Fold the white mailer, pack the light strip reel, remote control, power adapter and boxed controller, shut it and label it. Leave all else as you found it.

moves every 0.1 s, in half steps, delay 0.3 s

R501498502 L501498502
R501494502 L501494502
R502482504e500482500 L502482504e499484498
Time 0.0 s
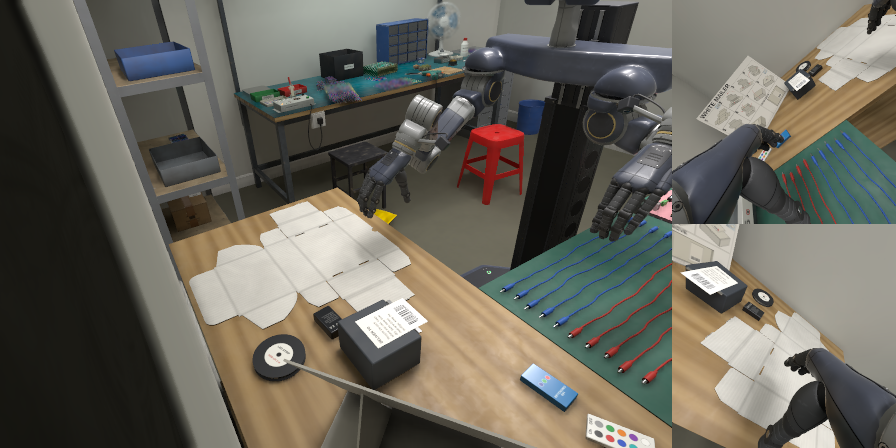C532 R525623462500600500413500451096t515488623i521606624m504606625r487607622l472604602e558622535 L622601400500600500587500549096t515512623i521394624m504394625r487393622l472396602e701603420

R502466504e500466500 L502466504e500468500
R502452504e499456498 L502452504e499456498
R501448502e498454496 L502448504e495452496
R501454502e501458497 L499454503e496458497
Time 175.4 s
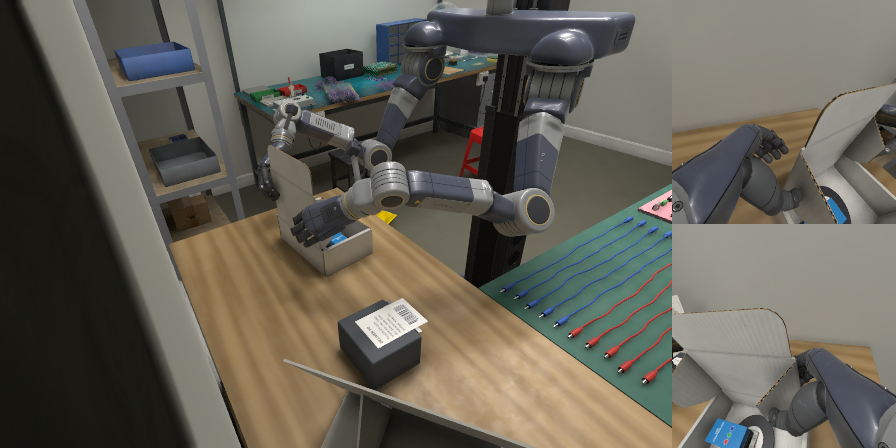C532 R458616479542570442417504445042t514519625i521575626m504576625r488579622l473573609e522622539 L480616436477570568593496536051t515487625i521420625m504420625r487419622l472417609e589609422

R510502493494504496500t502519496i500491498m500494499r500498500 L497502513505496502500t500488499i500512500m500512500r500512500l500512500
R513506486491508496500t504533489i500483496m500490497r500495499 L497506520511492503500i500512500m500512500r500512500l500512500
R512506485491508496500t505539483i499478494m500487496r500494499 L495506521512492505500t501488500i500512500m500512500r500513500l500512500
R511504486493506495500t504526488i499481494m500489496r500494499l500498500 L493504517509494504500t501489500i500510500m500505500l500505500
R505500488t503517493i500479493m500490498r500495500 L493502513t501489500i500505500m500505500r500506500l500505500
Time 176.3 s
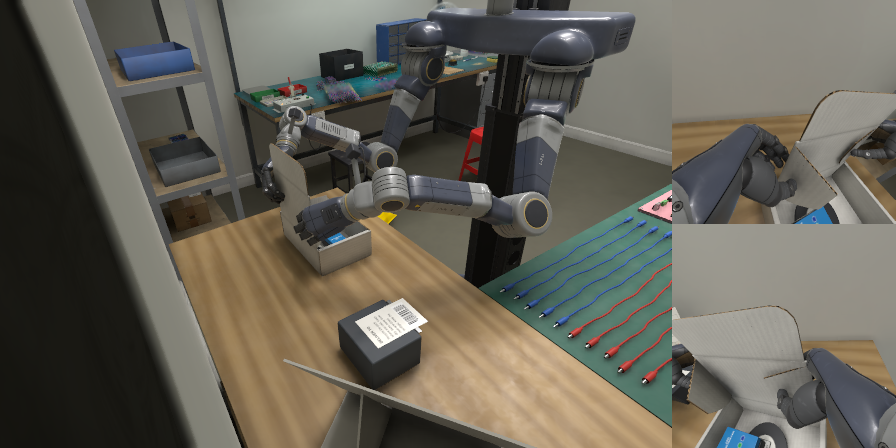C532 R460617476540564435413504450004t516545618i521564623m504565623r488571621l473571609e526624539 L478617440471564572591496540020t513472625i521438625m504436626r487437622l472433609e590612425

R504502491t503524488i500477490m500488495r500496499l500498500 L493500504
R503500492 L493500504t503495499
R503500492t501524488i493479491r500497500l500498500 L493498504t503495499i499502500m500501500
R500500491t501524489i490483493m500490496l500498500 L493498504t503494499i499502500m500501500r500502499
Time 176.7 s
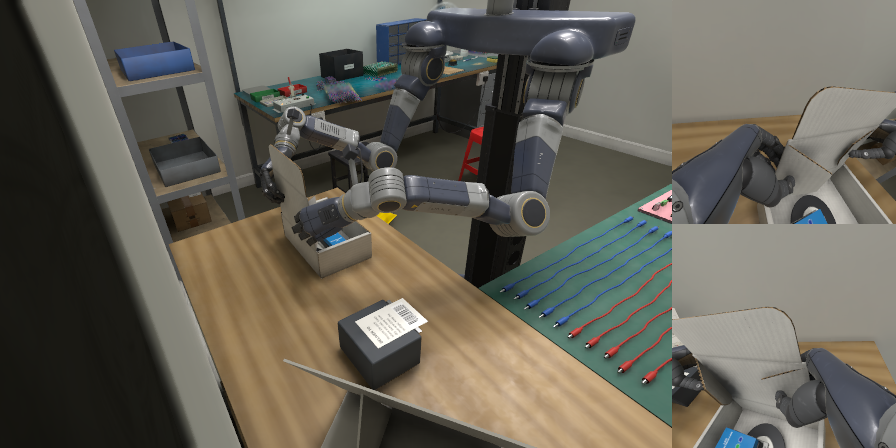C532 R460617474540564435413504450004t517543620i524561624m505562624r488566621l472569609e526624539 L477618441472564572591495540014t513468623i521440624m504438625r487442622l472440609e589612425

R501502493498498501500t501521490m500491496l500498500 L495498503t503493498i500503499m500502500
R502504495t502518492i496483493r500498500l500498500 Lt502492498i500504499m500502500r501503499l501501500
Rt502514494i500484494m501492496 Lt502492498i500505499m500502500
Rt502512496i500486495l500498500 Lt502491498i500506498m500502499
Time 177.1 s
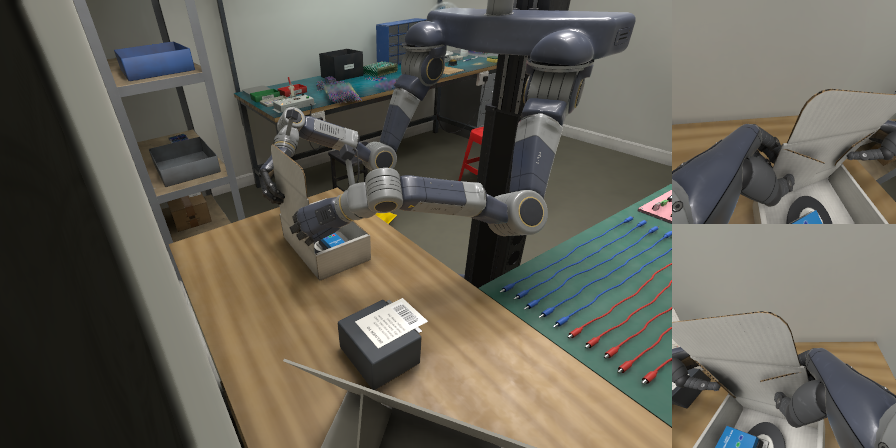C532 R459617473540564435413504450004t516542621i524560624m504561624r488563620l472567609e525623538 L475618441471564572591495541009t513466623i521442625m504441624r487443622l472442609e588611425

Rt502511496i499487495m501493497 Lt502491497i500507497m500503499l500501500
Ri499488495l500498500 Lt502490497i500507498r500502499l500502500
Rt502511496i499489496m500494497 Lt502492498i500505499
Rl500498500 Lt501496499i499504499m500501500
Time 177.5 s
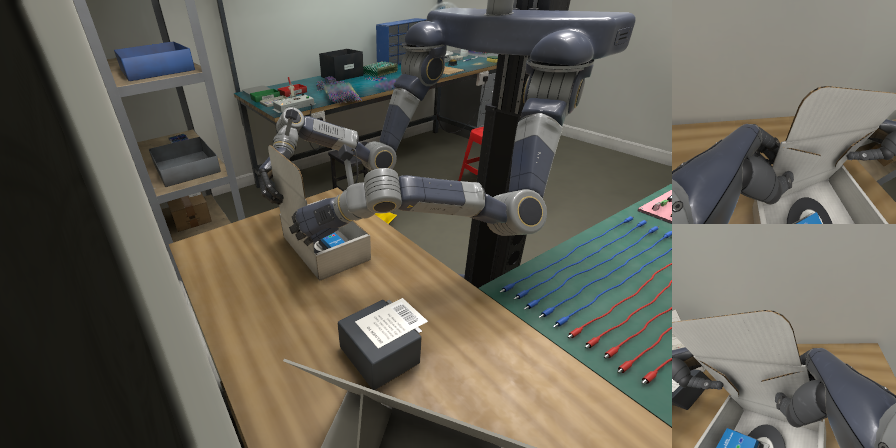C532 R459617472541564434413503450005t515541621i521560624m504560624r488561621l472564609e525623538 L475618441471564572591496541004t514462622i521444624m504443624r488445622l473443609e587611425

Rt502514495i499487495m501492497r500499500 Lt501498500i499502500m500500501r500501500
Lt501500500i500501499m500499500r500500501
R504506498502500499500l501498500 Lt501501500m500499500
Lt501502500i501500500r500501500
R505506497t502513496i500488496r500498500 Lr500502499
Lm500499501
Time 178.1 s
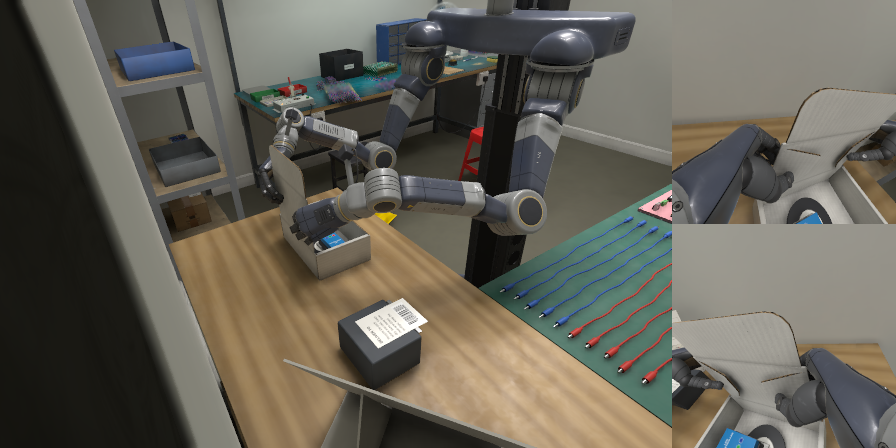C532 R459617472541563434414503450005t515540622i520559624m505560624r488561621l472561609e525623538 L475618441471564572591496541004t514463623i521444625m504443625r488445622l473445609e587611425

Rt501511496i500489496l500499500 Lt501500501i499500500r500501500
Rt501510497i499490497m500494497r500498499 L501500502
Rt501508498i499492497
Rt501507498i499493497m500495497 Lr500502499
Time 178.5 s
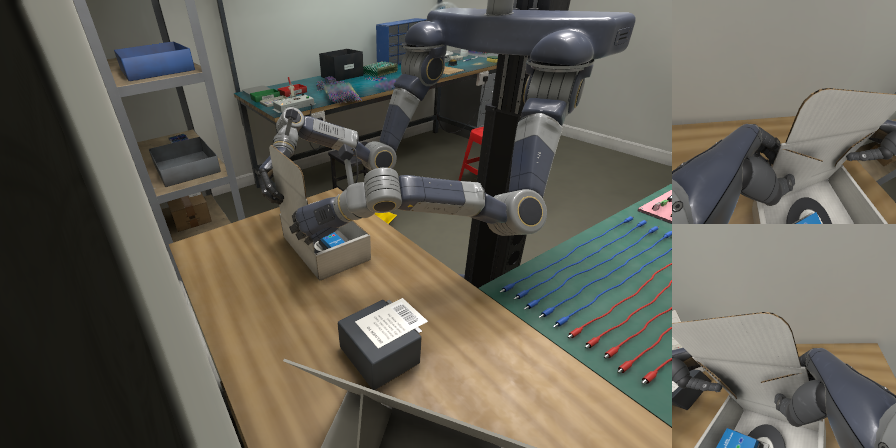C532 R459617472540564434413504450005t515540622i521559624m505559624r488560621l473560609e525623538 L475618441471564572591496541009t513467623i522443625m504443625r487445622l473445609e587611425

Rt501506498i500494498m500496498r500499500 Li500499500
Rt501505499i500496499m500497499r501500500l500499500
R504506503t501502500i500498500m500499500r501500500 L506500499t501500499i500497500m500498500r500498500l499497500
R505506509t500499500i500501500m500501500r500501500l500501500 L511500495t501504499i500493500m500493500r500495500l500493500
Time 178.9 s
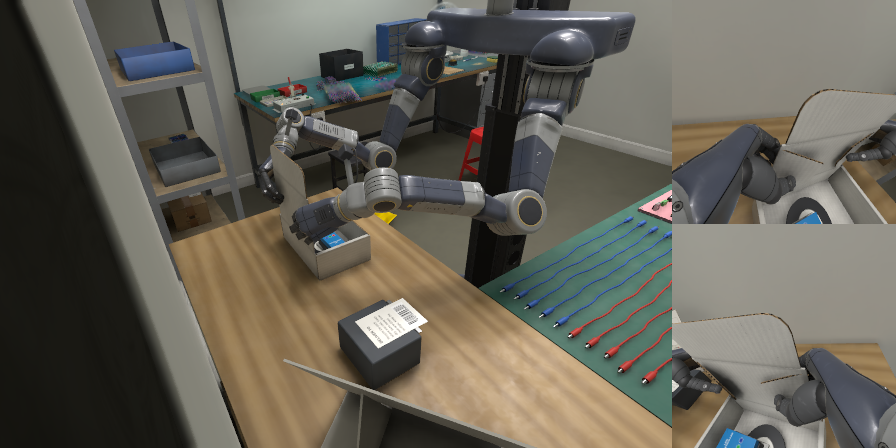C532 R459617472541564434413504450006t515538623i520558624m505559623r488560621l473559609e525623538 L475618441471564572591496540011t514469625i521443625m504442625r487446622l473445609e587611425

R505504513t500499500i500502500m500502500r499502500l500503500 L512498494t501507500i500489501m500489500r500484501l500489500
R504502516t499497500i500503500m500503500r499503500 L512496492r501488499l500487500
R490498525t499497500i500503500m500504500r500504500l500505500 L511494478t501503500i500494500r500491499l500489500
R474494533t500491500i500508500m500508500r500507500l500509500 L511492461t501502500r500497499
R465490536t500489500i500509500m500508501r500507501l500509500 L510492450t501501500
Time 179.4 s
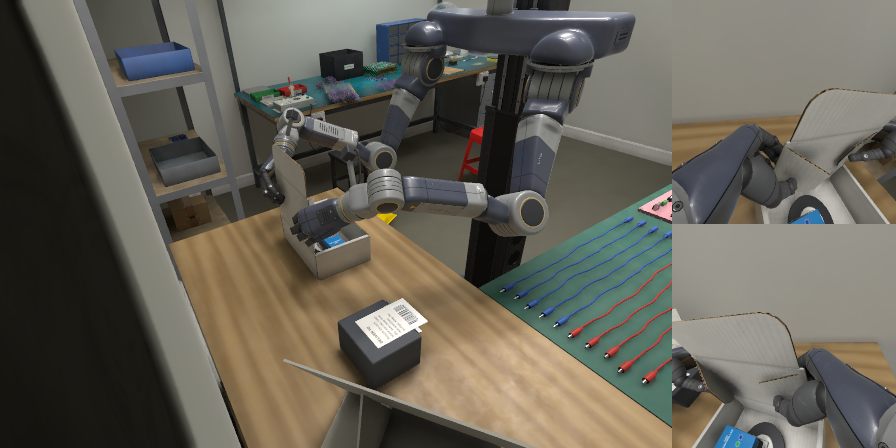C532 R459617473541564435414504450010t515536623i521560625m505561624r488561621l473560609e526623538 L476618440471564572591496540023t514474624i521436625m504435625r487439622l473438609e589612425

R465490538t501490500i500506500m500504501l500507500 L510492450e502482481
R471488540501498502500t501493500i500501500 L520484452497502499500t500499500e507480478
R478484545502496504500t501498500 L533476454493504499500e511482478
R492472556505494506500t500502501 L549466459489508501500
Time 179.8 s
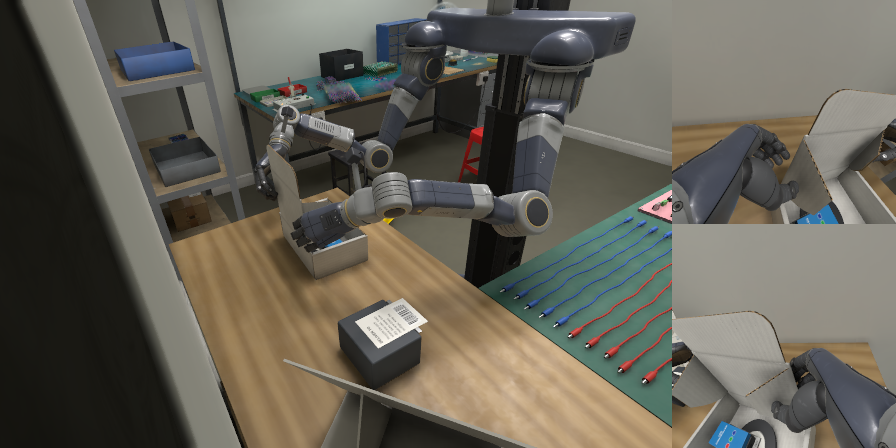C532 R455616480541564435414504450028t514526624i521568625m505569624r488568621l473569610e522622540 L479617432471564572591496540032t515477625i521430625m504431625r487430621l472428609e589610423

R507462566509490509500 L563458465487512500500
R514454567511488512500m499501500 L568458474482518500500
R516448562511488512500i500500501 L566464484479522502500
R515432533515492512500 L558474495479526502500
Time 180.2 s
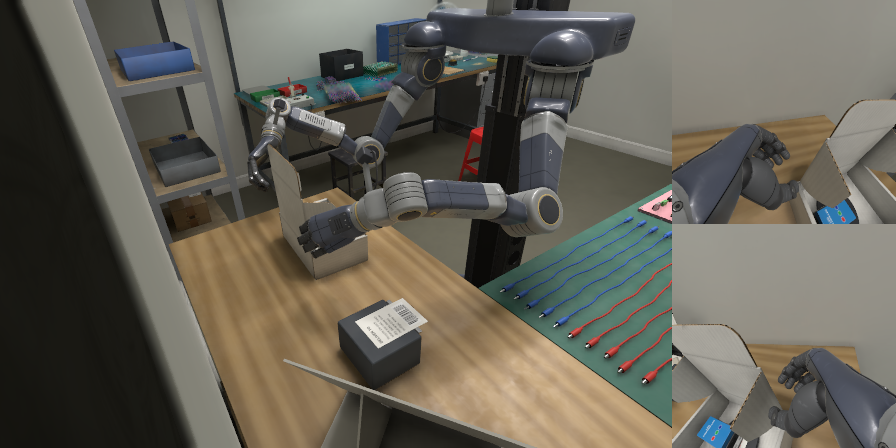C532 R450613490541566437415503447034t515521624i521570625m505569625r487570622l473573610e516619542 L485612422474567569593497538031t515476625i521430625m504430625r487430621l472428609e593607418

R514414497521496514500 L547484505479530502500
R513404469522500516500 L539492511478532505500
R515404454522504516500 L537496515479532506500
R516412447523506515500 L535498516480532506500e509488491
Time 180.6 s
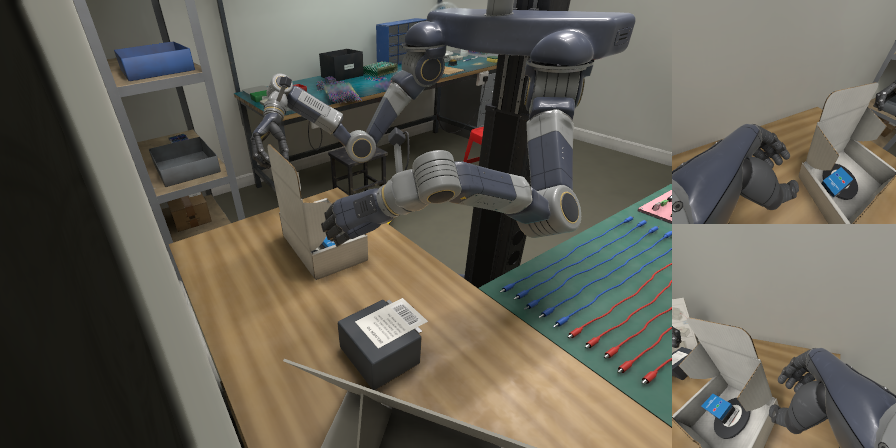C532 R452601502539575447419500441032t515523625i521570626m504570625r487570622l473573610e510614545 L500605418483577562597503523031t515476625i521430625m504430625r487430621l472428609e598604414

R516422443526506516500 L535498516479532504500
R517442437528506519500 L533498517478530505500
R518464435528506519500 L532498519479530506500
R516482435528506519500 L532498519480532506500
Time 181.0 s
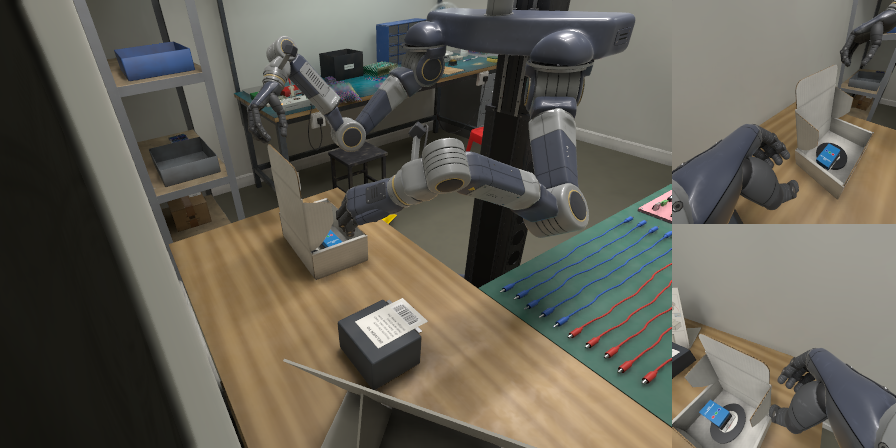C532 R455581494528588461417501444032t515523625i521570626m504570625r487570622l473573610e502601539 L508604420494586551600509498031t515476625i521430625m504430625r487430621l472428609e601602412

R516496435528506519500 L531500520479532504500
R516508435528506519500 L527502522479530504500
R516516438528506519500 L523506522480530506500
R510514459518504513500 L517510525479530506500
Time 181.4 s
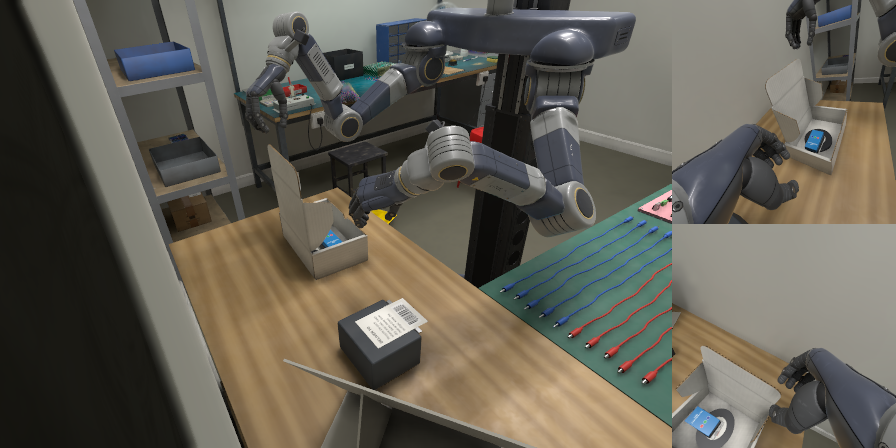C532 R457573480513597480415501448032t515523625i521570626m504570625r487570622l473573610e499590531 L516604423500593537596511472031t515476625i521430625m504430625r487430621l472428609e602601411

R506504486 L514514527478532505500
R501500502500500500500 L507516530479532504500
L499520534480530506500
L493526535479530506500e487498502
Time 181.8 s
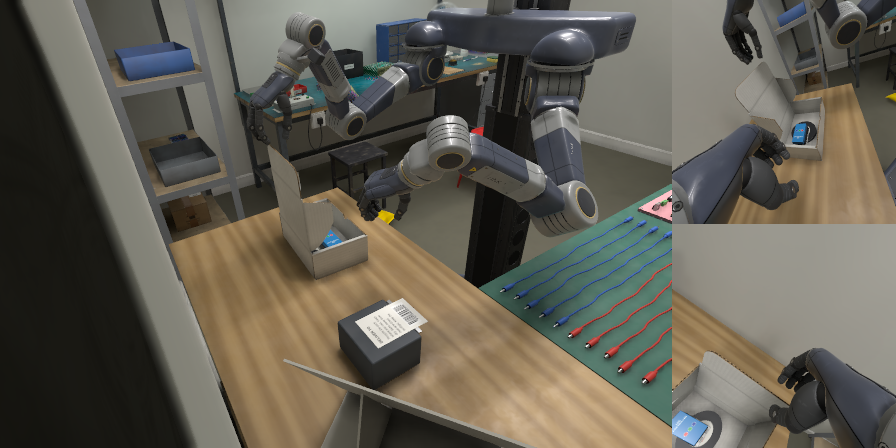C532 R460576468500600500413500451032t515523625i521570626m504570625r487570622l473573610e502586524 L521606427503598521586508450031t515476625i521430625m504430625r487430621l472428609e603601411

L487532536479530506500e483496502
L475540540479530506500
L465548545479532504500
L456554550479530504500
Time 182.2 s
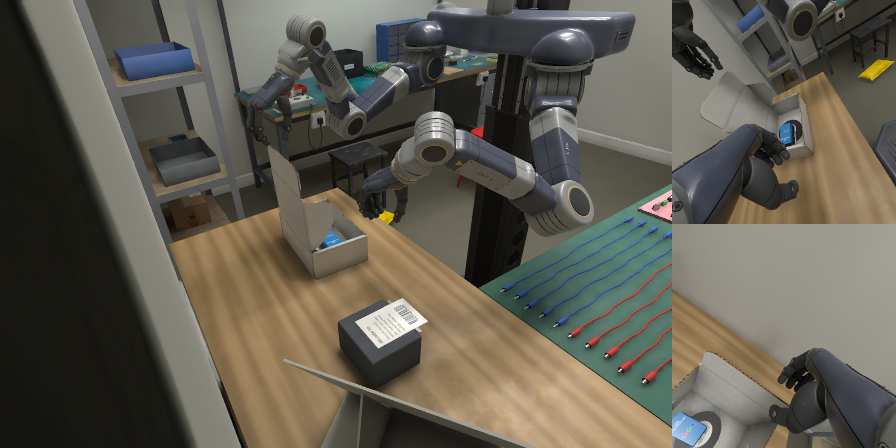C532 R460576468500600500413500451032t515523625i521570626m504570625r487570622l473573610e502586524 L521611433502600504571501430031t515476625i521430625m504430625r487430621l472428609e601601412

L453554549479530506500
L467536532485520505500
R504498503 L488512513
hold
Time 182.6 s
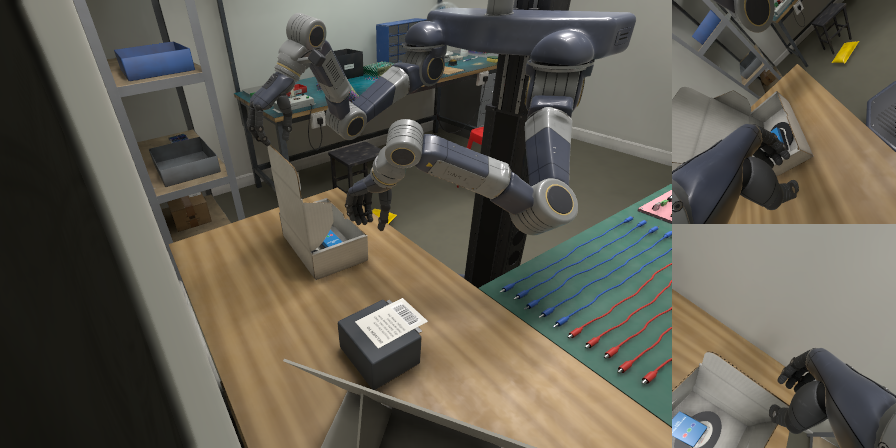C532 R460576468500600500413500451032t515523625i521570626m504570625r487570622l473573610e502586524 L513622441497599488552491415031t515476625i521430625m504430625r487430621l472428609e593601414

hold
hold
hold
R501500502
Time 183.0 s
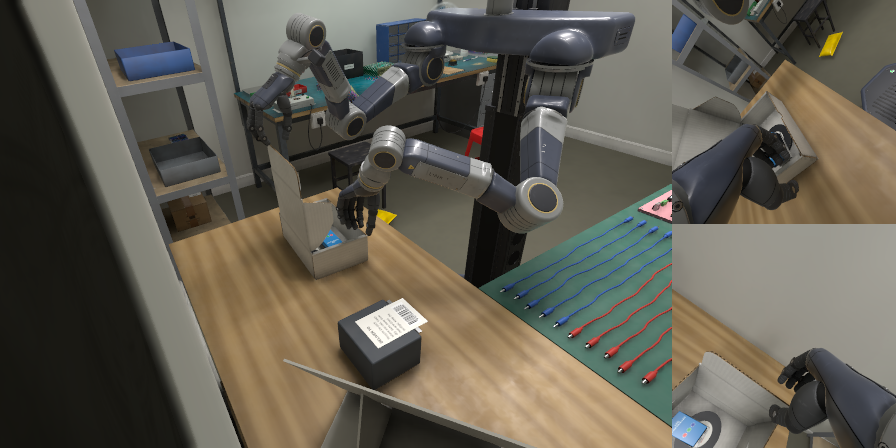C532 R460576468500600500413500451032t515523625i521570626m504570625r487570622l473573610e502586524 L508627445494598481545486412031t515476625i521430625m504430625r487430621l472428609e589601416

R501500502 L501498502
R501500502
hold
L501498502
hold
R501506502500502500500t500506500i500495500m500496501r500495500l499496500 L499506503500502500500t500498500m500501500r500502500l500502500
R500526504500504500500 L493524499500506500500t500493499i500503500m500502500
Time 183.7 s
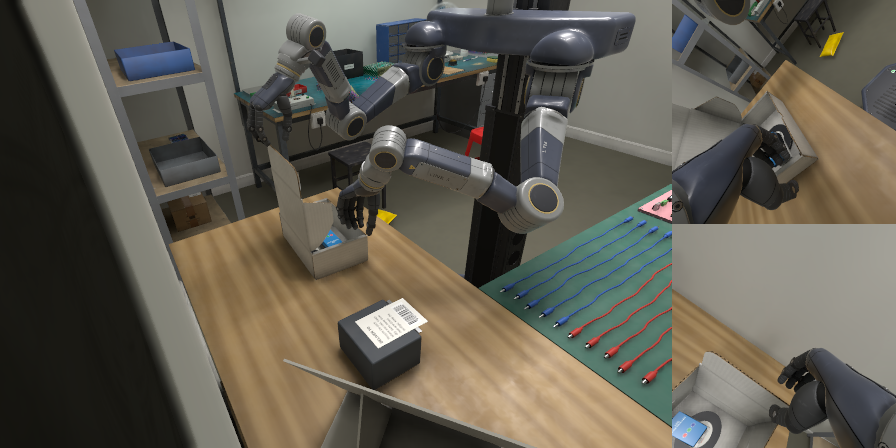C532 R460576468500600500413500451032t515523625i521570626m504570625r487570622l473573610e502586524 L508627445494598482545486412031t515476625i521430625m504430625r487430621l472428609e589601416

R498544505501504502500m500495500l500495500 L490538498500508500500t500498500i500501500m500501500r500501500l500501500
R496552506501504502500 L496536500t500501500i500501500
R499542507500504500500 L499526503
R500520504 L502516499
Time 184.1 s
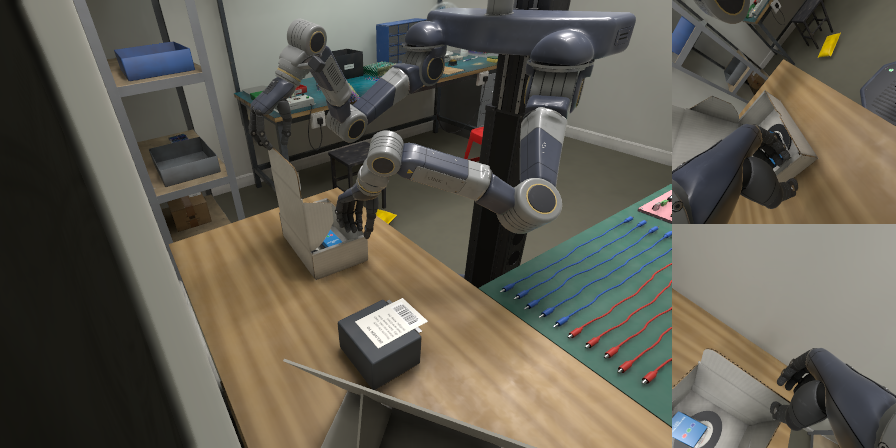C532 R459580468500600500412500453023t515528625i521565626m504567626r487566622l472569610e502588524 L507630445493598482543486411026t515472624i521431625m504432625r487431621l472429609e589602417

L503516496
R499502498 Li501496502
Li501495502
Li501494503
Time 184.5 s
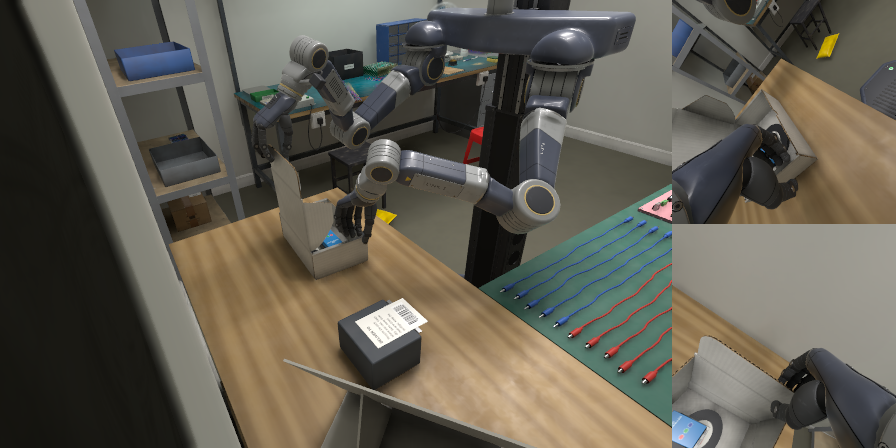C532 R459587469500600500411500455021t515529625i521565626m504565625r487565622l473567610e504594527 L506633446492598483541487410026t515475624i520435624m504432625r487431621l472429609e589603418

Li501493503
R501498497 Li501492503
L504516495i501491502
Li501490502
hold
Li501490502
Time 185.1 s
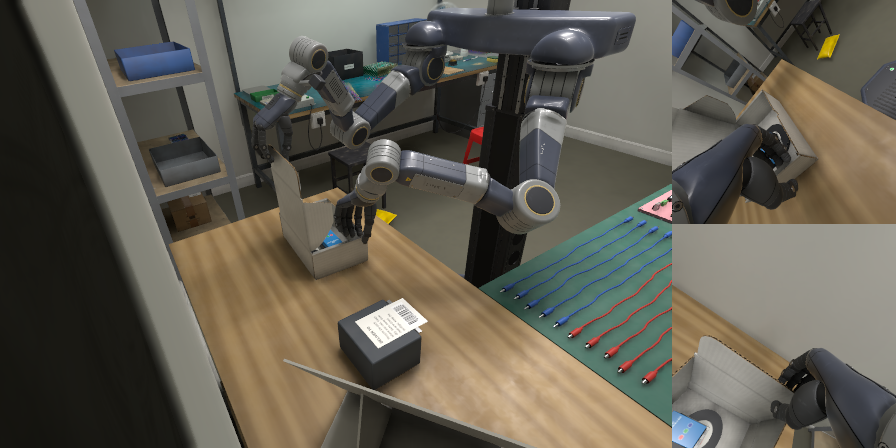C532 R459587469500600500411500455021t515529625i521565626m504565625r487565622l473567610e504594527 L506633446492598483542488410026t515475624i521435625m504432625r487431621l472429609e589603418

Rt500503500i500496500m500497500r500497500l500497500 Li501489502
Rt500506500i500494500m500495500r500495500l500494500
Ri500493500m500495500r500495500 Li501489502
Rt500506500i500493500m500495500r500494500l500494500 Li501488502
Rt500506500i500493500m500495500r500494500l500494500
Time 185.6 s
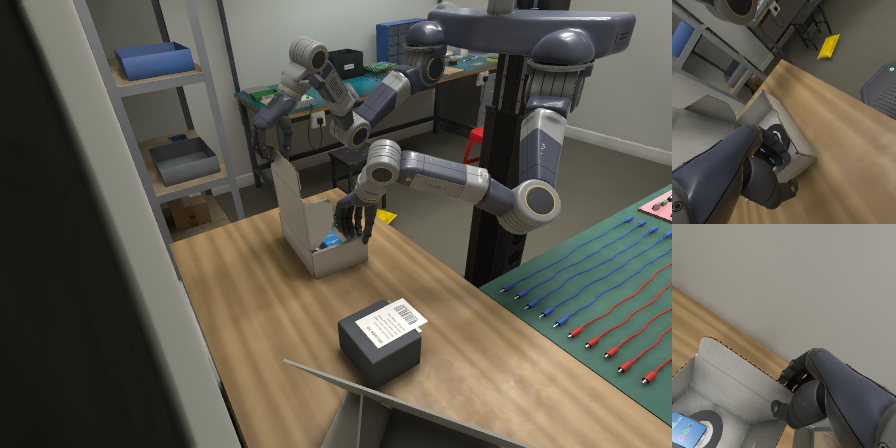C532 R459587469500600500411500455018t515531625i521563626m504563625r487564622l473565610e504594527 L506633445492598483542488410027t515475624i521434625m504432625r487431621l472429609e589603418

Rt500506499i500493499m500495500r500494500l500494500
Rt500506500m500495500r500494500l500495500 Li502488502
Rt500502499i500497499m500495500
Rt501516494i499491496m501497498r500497499l500495500
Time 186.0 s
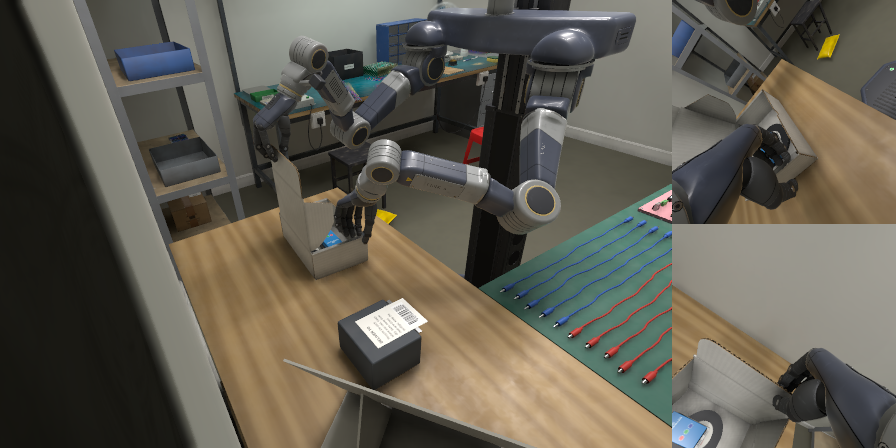C532 R459587468500600500411500455003t515538625i521554626m504557625r487556622l473557610e504594527 L506633445492598483542488410027t515475624i521433625m504432625r487431621l472429609e589603418

R506502504495500512500t504532484i498482492m501494496r501495498 Li501488502
R513502509488500524500t507545472i498476487m501491493r501493497
R519502511484500531500l501496498 Li501487502
R520502508483502533500m500491495
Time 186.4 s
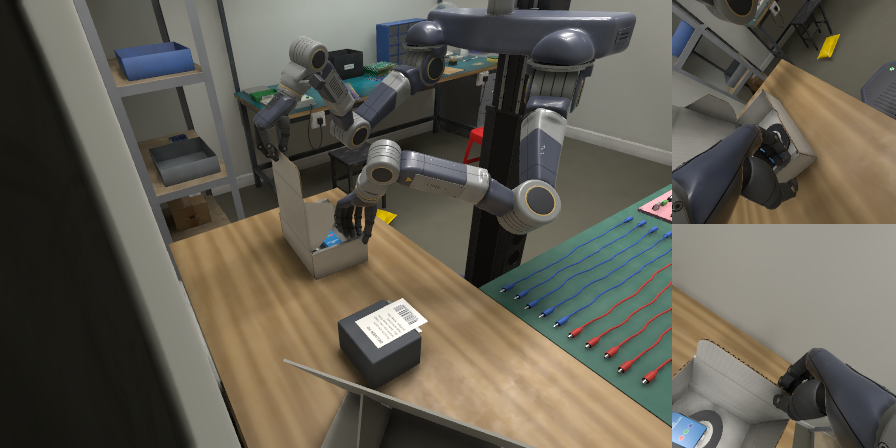C532 R459587468499600500411499455000t515539625i521552625m504553625r487553622l472552610e504594527 L506633445492598483542488410027t515475624i521433625m504432625r487431621l472429609e589603418

R518504509482502531500t506543473
R516504510482502531500r502492497l503495498
R516506510483502533500 Li501487502
R516508510483502533500
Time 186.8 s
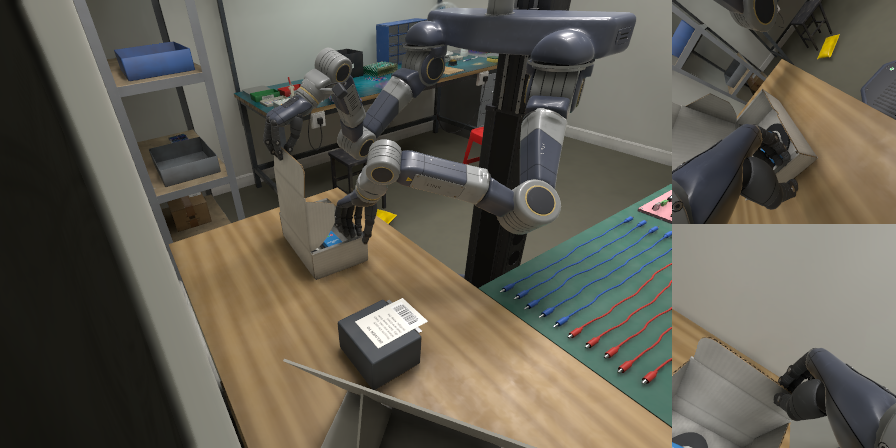C532 R462587470475596488415472456000t515540624i521552625m503552624r487552622l472553610e508606532 L506633445492598483542488410027t515475624i521432625m504432625r487431621l472429609e589603418

R515510508482502531500e543552545
R513510509482504531500 Le501498497
R513512509482504531500
R513514507481502532500 Li501486502
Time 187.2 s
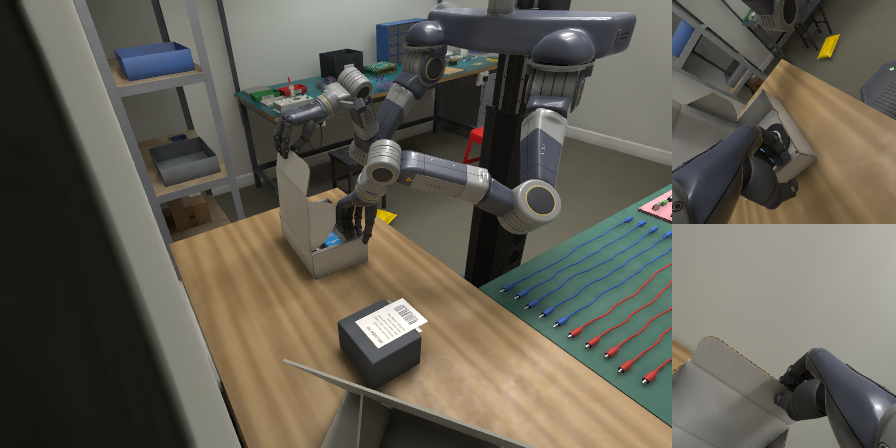C532 R465588472453585476425447460000t515540624i521552625m503553624r488553623l472555611e517618541 L506633445492598483542488410028t515475624i521432625m504432625r487431621l472429609e589603418

R511518508482502534500
R511520508482504534500t507542474m502492496r501491495l503492497
R508520507481504532500
R505522506481504532500
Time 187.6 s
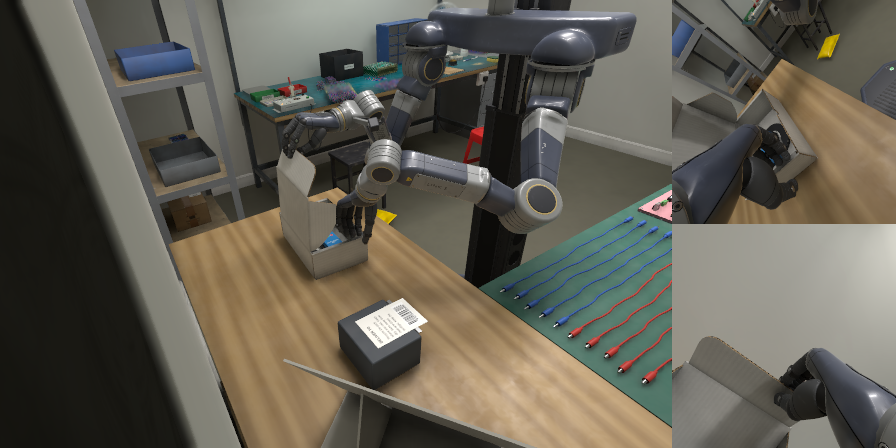C532 R468589473434567466441426468000t515540624i521552625m503553624r488553623l472556611e529629551 L506633445492598483542488410028t515475624i521432625m504432625r487431621l472429609e589603417

R503524505482504531500
R500524504483502529500
R496524502482502527500 Li502486502
R490526498482502527500
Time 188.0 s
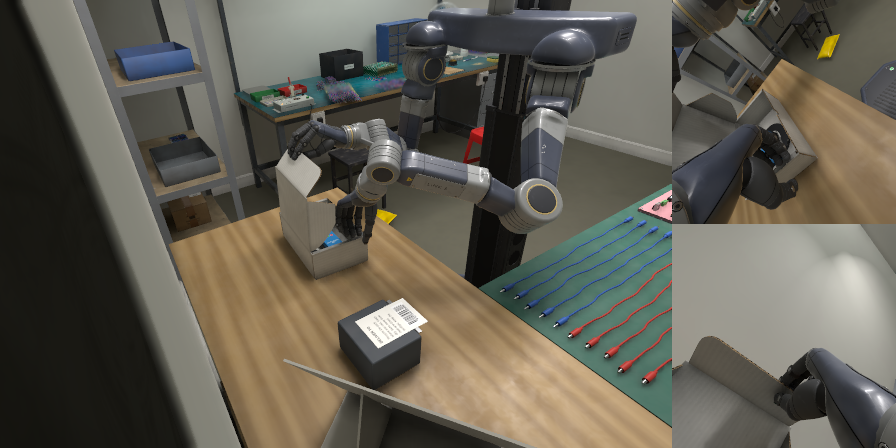C532 R470592474420544460461410479000t515541624i521552625m504553625r487553622l472556611e547636560 L506633445492598483542488410028t515475624i521432625m504432625r487431621l472429609e589603417

R484528495482502527500e488500508
R480528492481502530500
R479524490483500529500
hold
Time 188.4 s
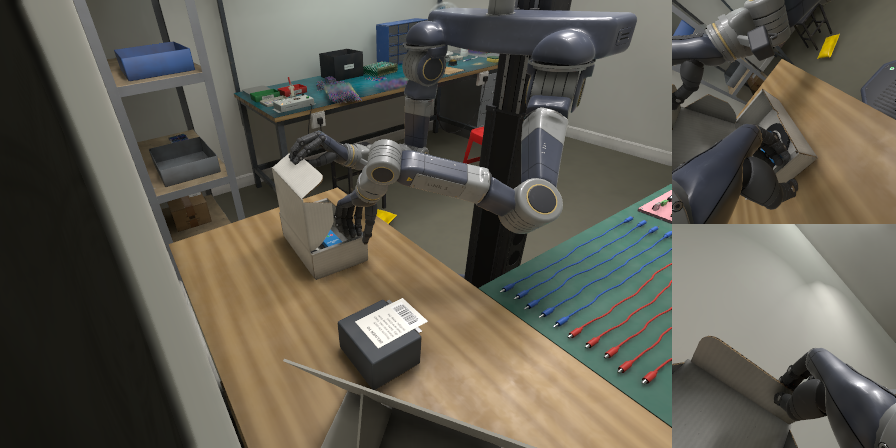C532 R470596474413522456481402489000t515541624i521552625m504553625r487553622l472555610e556637563 L506633445492598483542488410028t515475624i521432625m504432625r487431621l472429609e589603417

R495506498495500503500l504493497
hold
hold
R510524488498502496500t504529486i498484493m500495497r501494497l502496498 Li501486503
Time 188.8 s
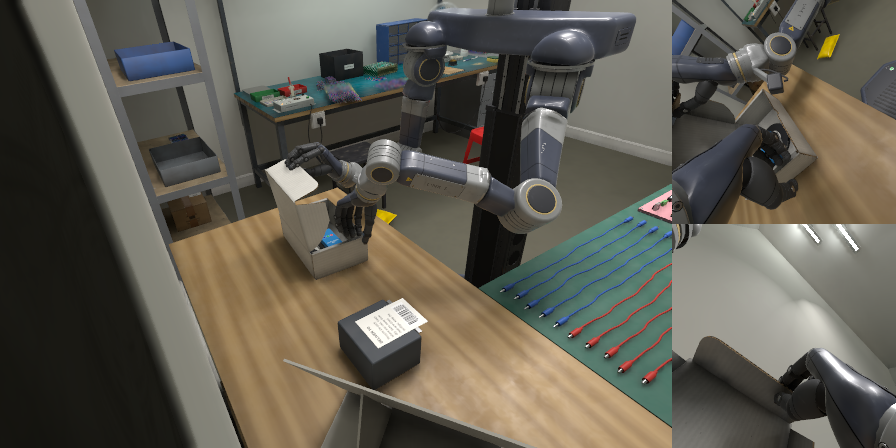C532 R467598473411504455497400497000t515541624i521552625m504553625r487553622l472554610e550636564 L506633445492598483542488410028t515475624i521432625m504432625r487431621l472429609e589603417

R521542476502502490500t501507498i500496499m500499500r500499499l500499500
R519550470507500483500t500499500i499501500m500501500r500501500l500502500
R508552471511500477500t499498500i498502500m500502500r500503500l499505501
R490550476513500473500t500497499i499502499m500502499r500504500l500506500 Li501484501
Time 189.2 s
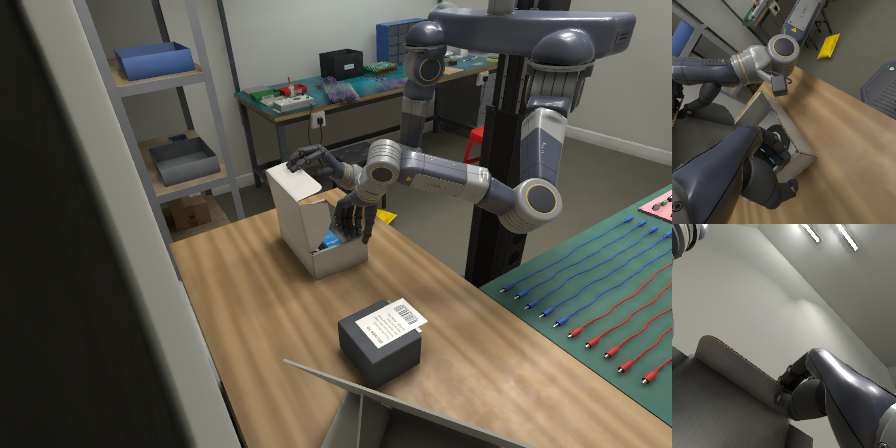C532 R468601471411505455495400497000t516541624i524552626m504553625r487553622l474553609e551636564 L506632445492598483542488410027t515475624i521433626m504432625r487431621l472429609e589603417

R478544480514500470500t500496499i499502498m500502498r500507500l500507500
R481534485511500478500t500488499i499507497m501508497r501509499l500510500
R487532491507500487500t500481500i499514496m501513497r500519499l500515500
Ri499510496m501512497r500514499l500512500
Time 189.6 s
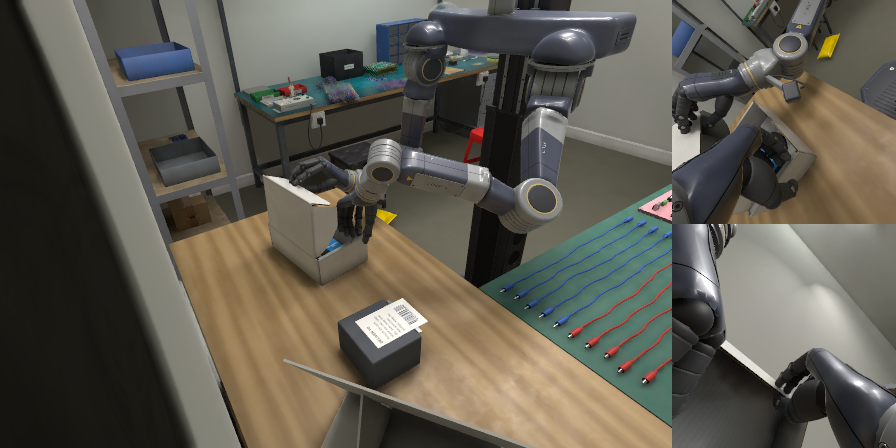C532 R469609467413522456480402490013t515537624i522564628m504564627r487557622l473558610e551636562 L506632445492598483542488410028t515475624i521432626m504432625r487431621l472429609e589603417

Ri499505497m501508497r501513498l500510499 Li502485501
R496508500i499498499r502508499l500506499
R513482509503498496500i499495500m500499499
R535456520504500494500i500493501m500497501r500498501
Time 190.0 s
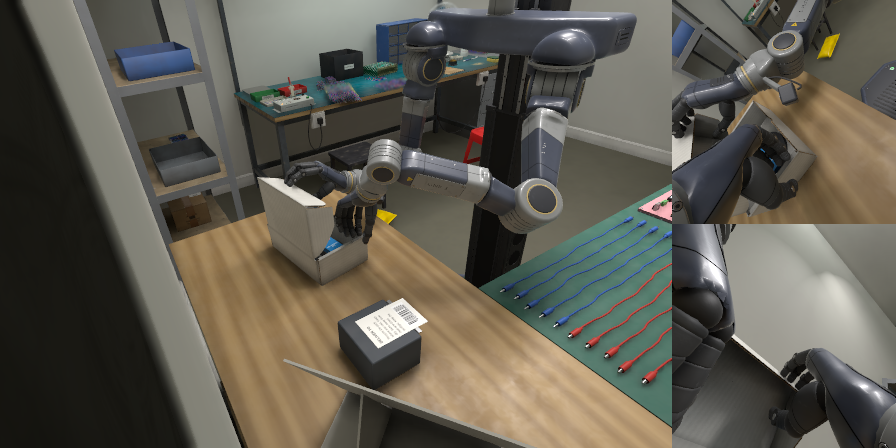C532 R468613466414529457474404487049t515519624i521583624m504583625r487577621l473574610e550636562 L506633445492598483542488410028t515475624i521432626m504432625r487431621l472429609e589603417

R539452523506500486500i500493501m499494502r499495501
R526460516512498476500i501494501m499494502r499495501
R517464511517498471500i501495501r500497500 L506502499i501486502
R514468511518498469500i501496500 L512478492
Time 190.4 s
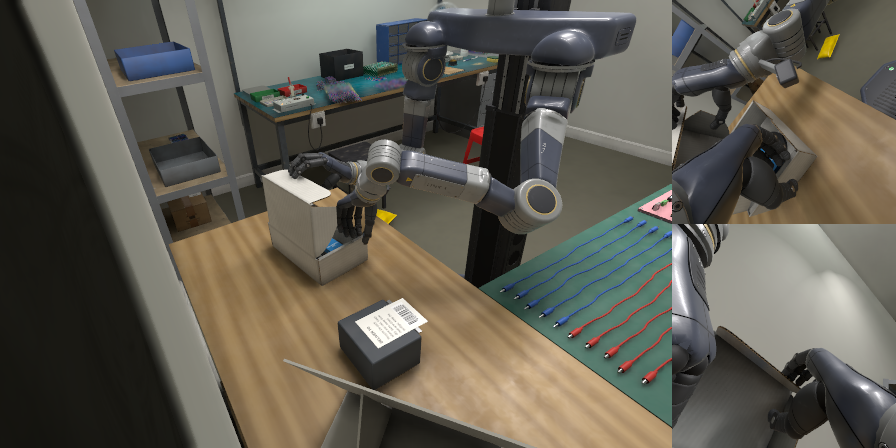C532 R472607468416534458470406485049t515517624i520580624m505582624r488581621l473578609e553637563 L506633445492598483542488410028t515475624i521431625m504432625r487431621l472429609e589603417

R516470510518498466500i500499500r500499500 L521462485503494501500i501492501
R520468508518496466500i500501501 L531458473509484504500i499509499
R517470503518496466500 L536470466516478505500i499513499
R506472495520496465500 L536482466520474508500
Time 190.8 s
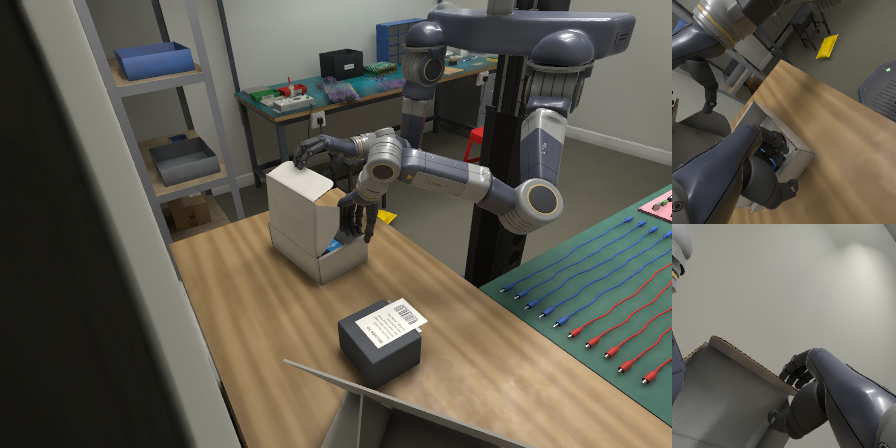C532 R476600471427556462450417474044t515517624i521575625m504577625r488577621l473578609e551637561 L507630443493598483542487410035t515475624i522418627m504432625r487431621l472429609e589602416

R497474490520496465500 L534488465520474508500i500505499
R494476488521498467500 L534488465519474506500
R494474488519498468500 L526490476513480504500e538514503
R494474488518498466500 L513494491
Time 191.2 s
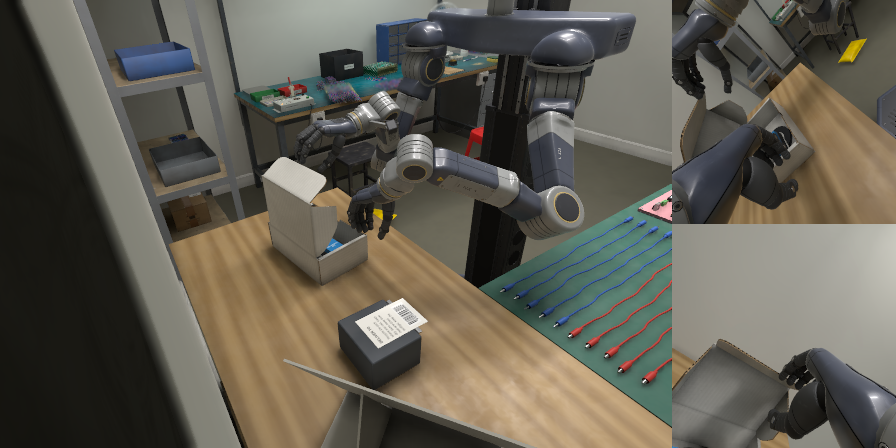C532 R479594471446578470432438462044t515517624i521576626m504577625r488577621l473578609e534631550 L515624436490599494557501418029t515475624i521430626m504432625r487431621l472429609e599606415

R488478486518498466500
R480482483519498468500 L499500503500500500500
R471488479519498468500
R460496474519498468500 L501500502
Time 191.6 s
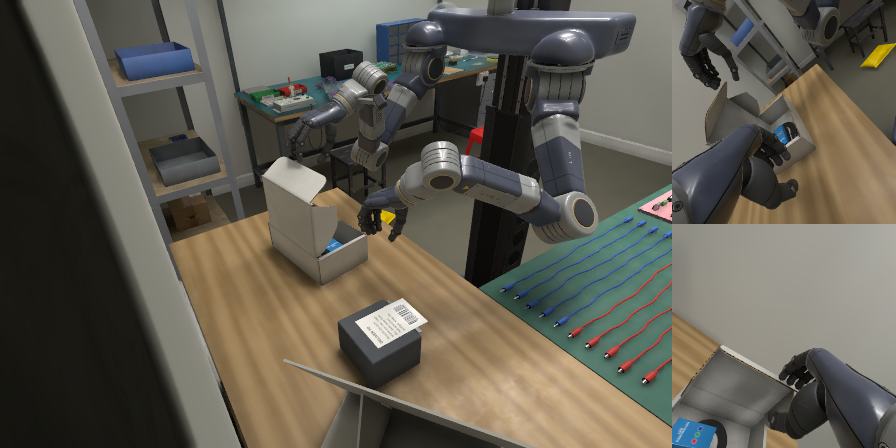C532 R478590468468593482420464453044t515517624i521576626m504577625r488577621l473578609e518617536 L519622432487599501566509426028t515475624i521432625m504432625r487431621l472429609e607610416

R451500471519498468500
R451502469518500469500
R464502478511500478500
R485502492504500491500
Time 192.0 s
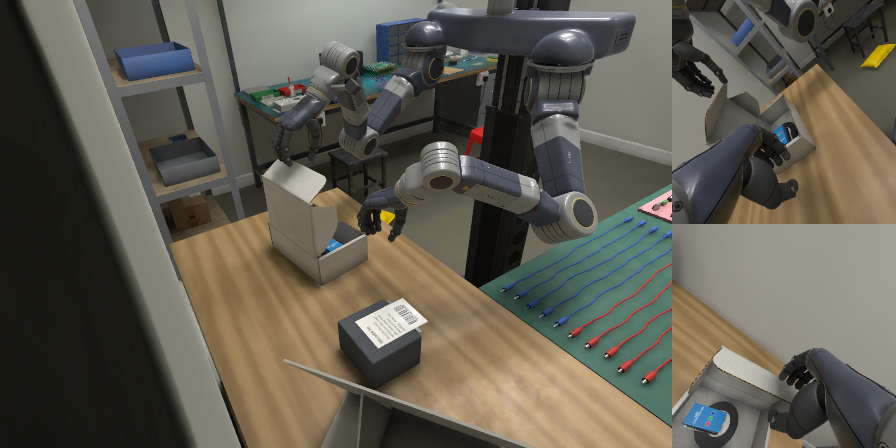C532 R472588463494600497415493448044t515517624i521576626m504577625r488577621l473578609e510602525 L519622432487599501566509426028t515475624i521432625m504432625r487431621l472429609e607610416

R498500501
hold
hold
hold
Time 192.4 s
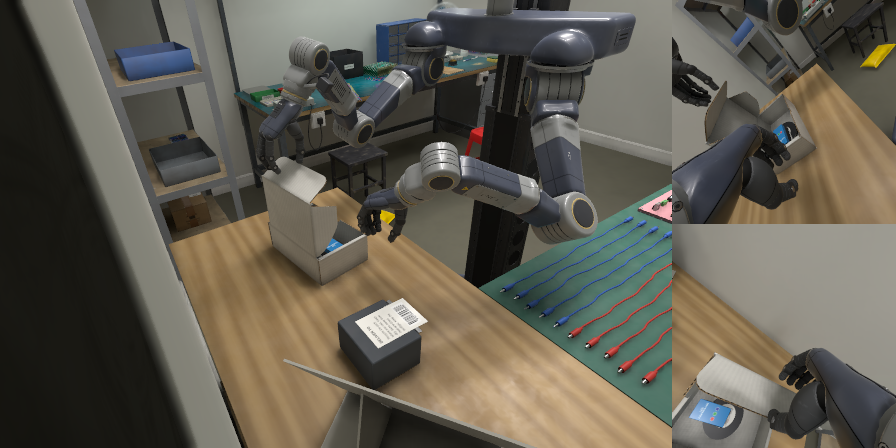C532 R466589459508600505415510448044t515517624i521576626m504577625r488577621l473578609e507590519 L519622432487599501566509426028t515475624i521432625m504432625r487431621l472429609e607610416

hold
R500500504
hold
hold
R501500502500498500500
